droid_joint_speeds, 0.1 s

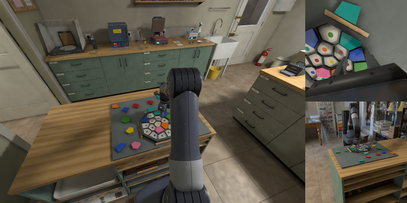R joints 14 46 76 0 57 -57, 557 -119 900, 1 0 -100, 69 -72 0, 57. Torso joints 499. Base. Camera 22 129 1532, 71 -22 -66, -29 -96 0

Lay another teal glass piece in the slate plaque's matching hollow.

[-0.01, 0.00, -0.27, -0.04, 0.21, 0.20, 0.42, 0.000, 0.000, 0.000, 0.00]
